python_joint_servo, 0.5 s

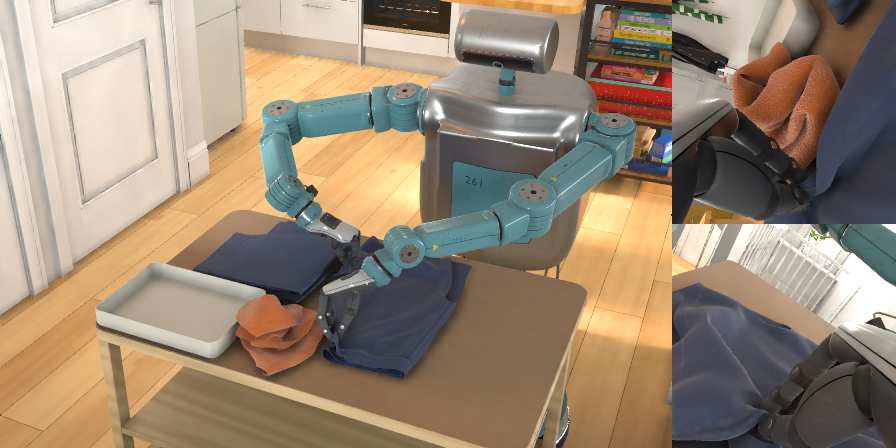R joints 82 70 -82 104 131 -59 -64, 434 -229 847, -15 25 -96, 13 96 23, 0, tips 14 34 124, 21 47 124, 4 46 125. L joints 89 -15 -84 35 71 -35 -28, 676 -162 836, 44 1 -90, -28 95 -13, 0, tips 15 -37 126, 23 -51 126, 5 -50 127. Torso joints 204. Base. Camera 1942 439 1829, -80 -38 -47, -43 91 0
right.servo_j([1.432, 1.215, -1.433, 1.821, 2.278, -1.036, -1.112])
right.gripper.move(0.000)
right.move_thumb(0.014, 0.034, 0.124)
right.move_index(0.021, 0.047, 0.124)
right.move_middle(0.004, 0.046, 0.125)
left.servo_j([1.561, -0.259, -1.470, 0.618, 1.242, -0.604, -0.487])
left.gripper.move(0.000)
left.move_thumb(0.015, -0.037, 0.126)
left.move_index(0.023, -0.051, 0.126)
left.move_middle(0.005, -0.050, 0.127)
torso.move(0.204)
base.move(0.000, 0.000, 0.000)

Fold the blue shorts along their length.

right.servo_j([1.422, 1.187, -1.436, 1.788, 2.261, -1.032, -1.122])
right.move_thumb(0.017, 0.047, 0.120)
right.move_index(0.020, 0.039, 0.120)
right.move_middle(0.005, 0.042, 0.123)
left.servo_j([1.560, -0.260, -1.469, 0.617, 1.243, -0.603, -0.489])
left.move_thumb(0.016, -0.057, 0.119)
left.move_index(0.020, -0.039, 0.121)
left.move_middle(0.005, -0.042, 0.123)
